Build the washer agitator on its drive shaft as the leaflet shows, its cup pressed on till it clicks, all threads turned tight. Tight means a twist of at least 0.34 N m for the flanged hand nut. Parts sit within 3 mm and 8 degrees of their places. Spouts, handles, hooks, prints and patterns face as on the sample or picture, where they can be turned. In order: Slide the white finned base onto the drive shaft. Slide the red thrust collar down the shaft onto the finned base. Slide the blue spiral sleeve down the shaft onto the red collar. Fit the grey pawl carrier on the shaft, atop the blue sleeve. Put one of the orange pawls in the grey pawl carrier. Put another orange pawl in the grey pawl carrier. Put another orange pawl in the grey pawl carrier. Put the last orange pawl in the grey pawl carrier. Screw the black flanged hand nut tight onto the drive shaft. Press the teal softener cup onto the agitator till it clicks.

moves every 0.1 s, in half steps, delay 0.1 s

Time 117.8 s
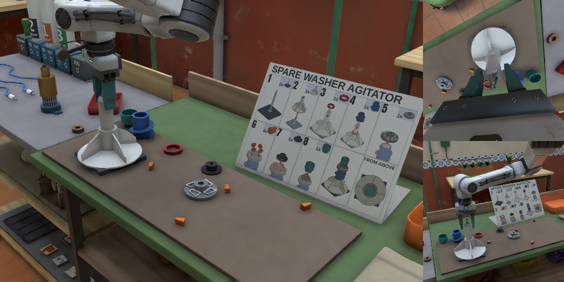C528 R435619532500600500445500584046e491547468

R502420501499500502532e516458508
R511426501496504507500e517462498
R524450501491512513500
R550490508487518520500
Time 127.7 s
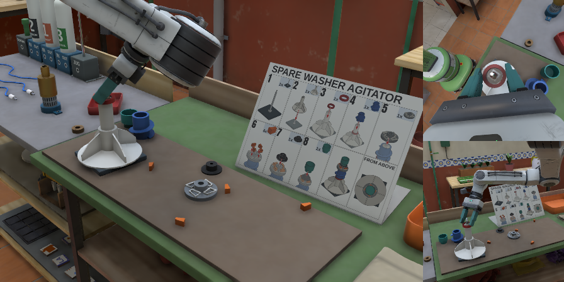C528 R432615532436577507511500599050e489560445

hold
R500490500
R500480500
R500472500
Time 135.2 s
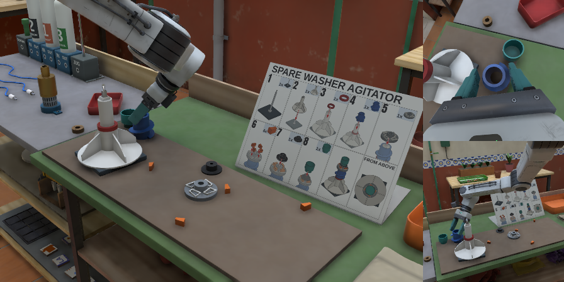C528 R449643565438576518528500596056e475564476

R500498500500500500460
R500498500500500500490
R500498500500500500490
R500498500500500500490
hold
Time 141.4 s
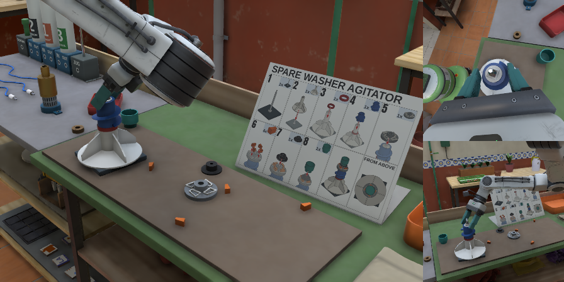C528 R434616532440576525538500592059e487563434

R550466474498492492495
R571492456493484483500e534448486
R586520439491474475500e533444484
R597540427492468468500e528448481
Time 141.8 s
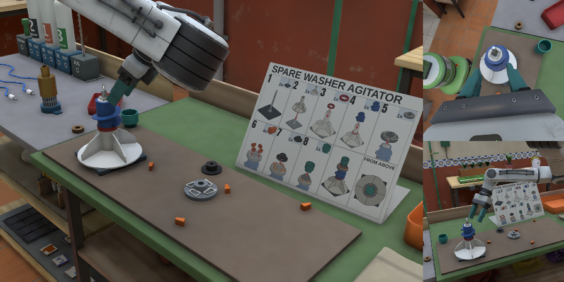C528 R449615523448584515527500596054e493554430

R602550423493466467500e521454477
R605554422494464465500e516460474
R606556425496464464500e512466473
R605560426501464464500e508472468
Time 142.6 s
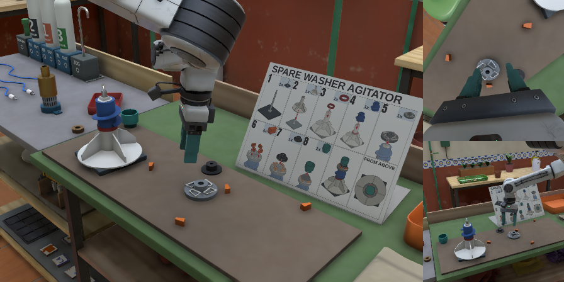C528 R491640493493600499477499597054e496543416

R527546483504486484500e493514496
R507528495502494492500
R501512498
R499502502500500500500
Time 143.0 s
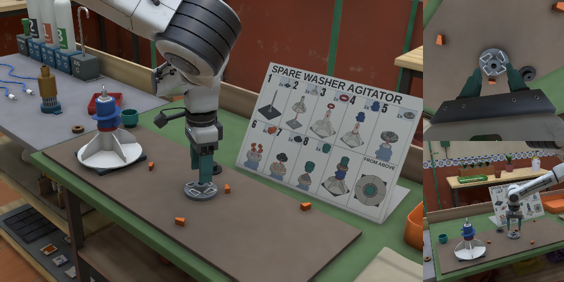C528 R495647491500600500470500595054e495546416

hold
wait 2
R500508500
R500518500
R497526501
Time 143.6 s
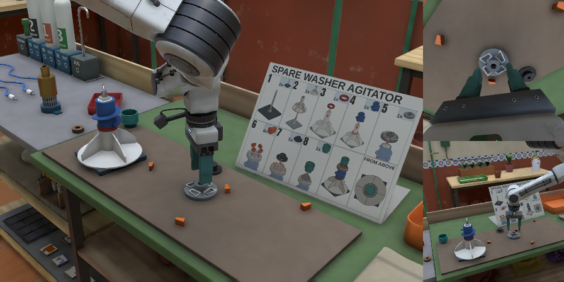C528 R495648491500600500470500595054e494547417

R497530501500500500460
R498526499500500500460
R500518500500500500460
hold
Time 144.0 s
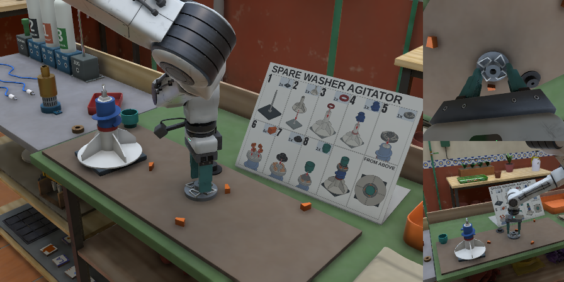C528 R495654491500600500470500595054e493550418

R500502500500500500460
R500500500500500500460
hold
hold
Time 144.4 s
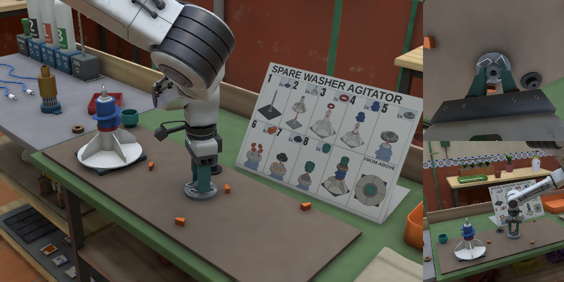C528 R495654491500600500470500595031e493551418

hold
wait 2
R500486500
R496468503
R482444513500504500500e512472495
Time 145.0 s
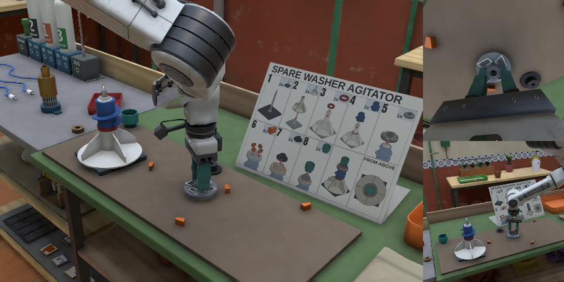C528 R494651491500600500470500595031e493549417

R463424523500506500500e515470501
R445410539500506500500e516474513
R432406548500508500500e515480526
R424406553500510500500e515484540
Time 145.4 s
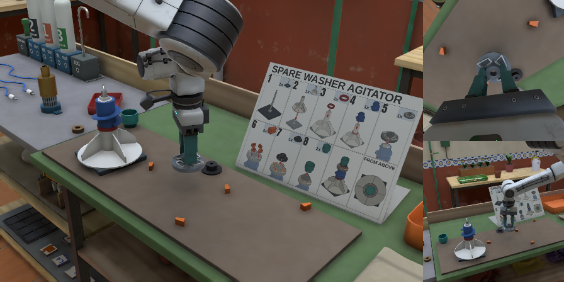C528 R483633499500600500475500597031e496543420

R420410553500508500500e512490550
R419412554500508500500e510492562
R418412556499508502500e511490574
R417416558499508502500e508492583
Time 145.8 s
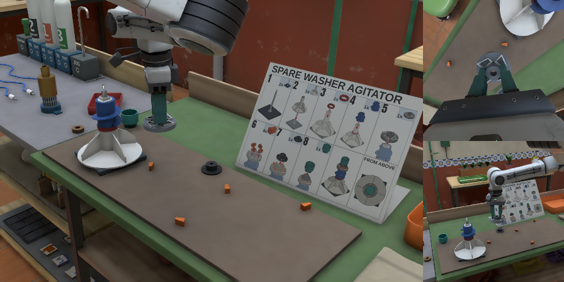C528 R466614510500600500481500598031e499541432

R416418560500508500500e503494592
R412424560500510500500e496494602
R411434561500510500500e488494609
R411462561500508500500e477504608
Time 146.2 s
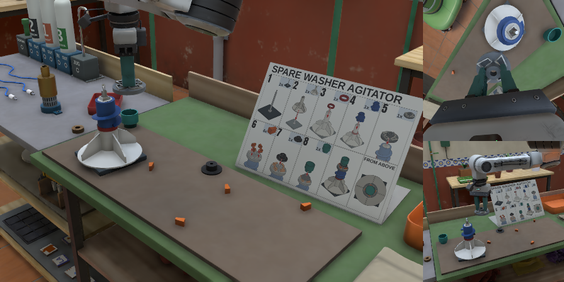C528 R448598523500600500488500599031e498540454

R418492556500506500500e469514597
R444516538500504500500e473522560
R472528519502504501500e482520525
R490524506
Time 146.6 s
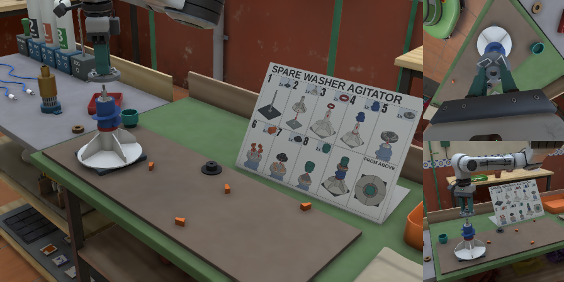C528 R435600532500600500492500600031e493543468

R496512503
hold
hold
hold
R500510500
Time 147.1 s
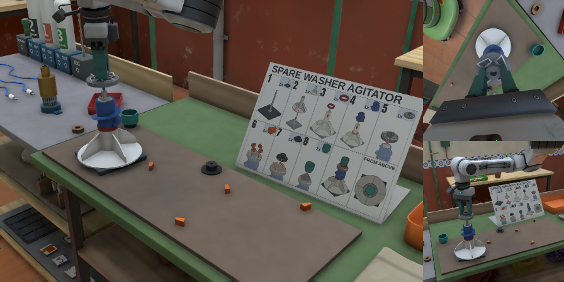C528 R435601532500600500492500600031e492544468

R498520499
R498526499
R500528500
R500530500
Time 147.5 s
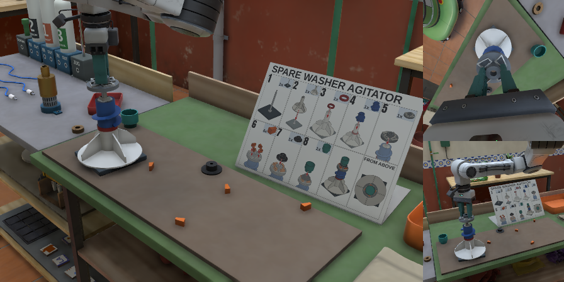C528 R435606532500600500492500600031e491547468

R500528500
R500524500
R500522500
R500512500
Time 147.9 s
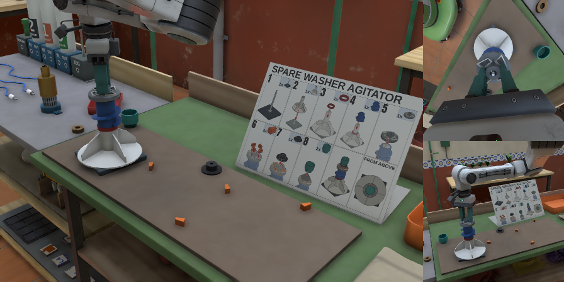C528 R435612532500600500492500600031e490550467

hold
hold
R498502499500500500512
hold
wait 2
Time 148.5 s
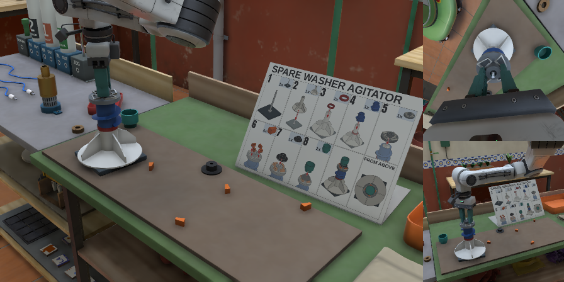C528 R435612532500600500492500600031e490550467

hold
hold
hold
hold
R500486500e505488503
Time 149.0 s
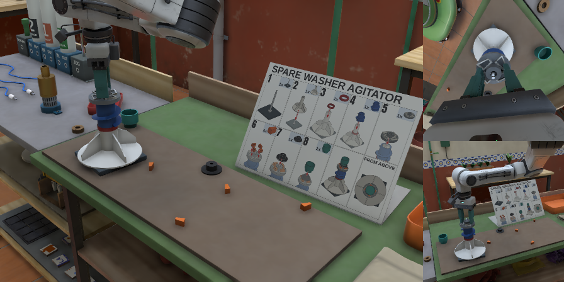C528 R434613532500600500492500600043e490550467

R503470499e509480505
R509452496500498500500e514474499
R523446487500498500495e519470485
R550464470500496500500e530470452
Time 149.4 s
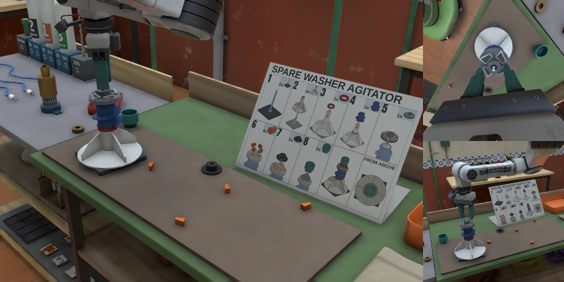C528 R437604531500600500491500600043e493545466

R580492456500494500500e533476420
R596520447500494500500e528486400
R602540443500494500500e519490395
R601554442498494499500e512494400
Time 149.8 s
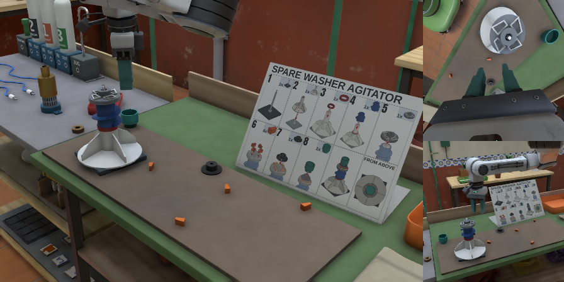C528 R456607520500600501487499599038e499541446

R600558444498494499500e505496410
R599560446500494500500e500496419
R599562446500492500500e496496426
R597564445500492500500e493498435
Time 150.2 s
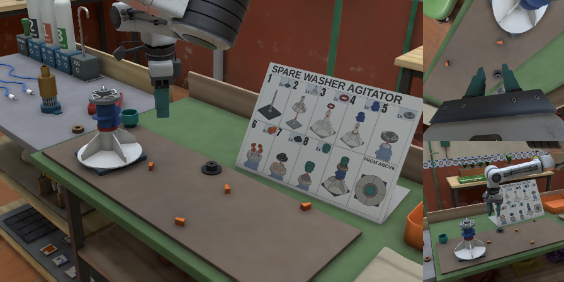C528 R477620509500600500482500598038e499541428

R594564446500494500500e492500446
R593566448500494500500e491504457
R592570449500494500500e491506470
R583572454501494498500e491512482
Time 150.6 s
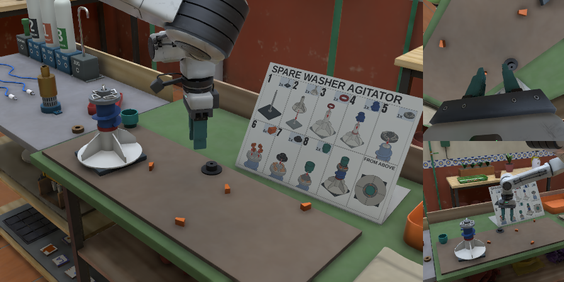C528 R498635497499600500477500597038e497541419

R573570460501494498500
R548558473
R523544487500498500500
R506526497
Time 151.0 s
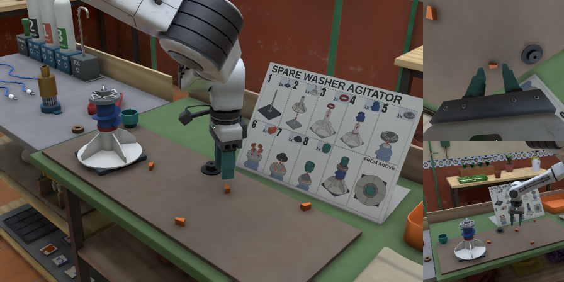C528 R508648491499600500474500597038e495546418

R503510499
R499502502
hold
hold
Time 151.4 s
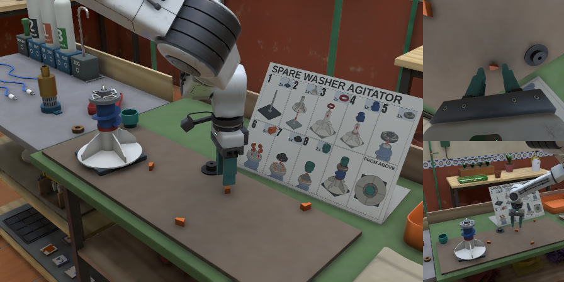C528 R509649491500600500474500597038e495547419

hold
R498508499
R498518499
R499526502
R499528502500500500462
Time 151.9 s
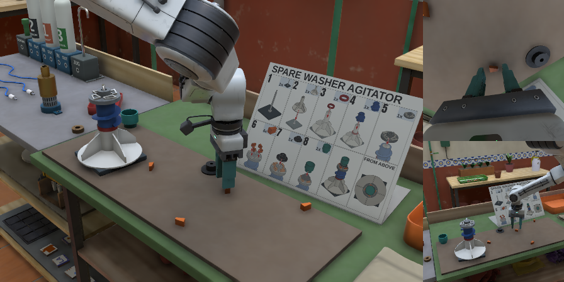C528 R509653491500600500474500597038e494549420

R500524500
R500518500e498506508
R500508500
hold
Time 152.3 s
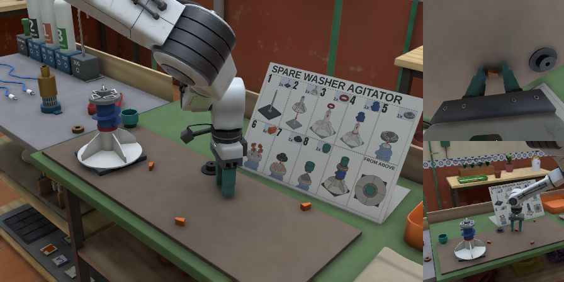C528 R508657491499600500474500597030e493551421

hold
hold
hold
hold
R500488500
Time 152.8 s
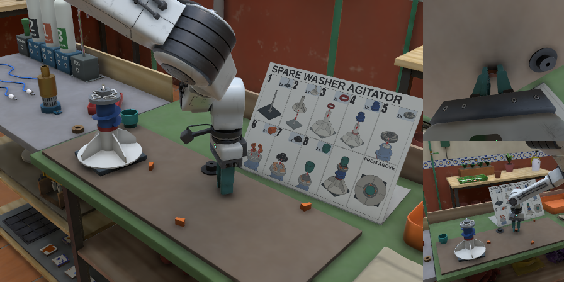C528 R508657491500600500474500597019e493551421

R497472501
R477452508500496500500
R453436520500492500500
R430428533500488500500e516468504
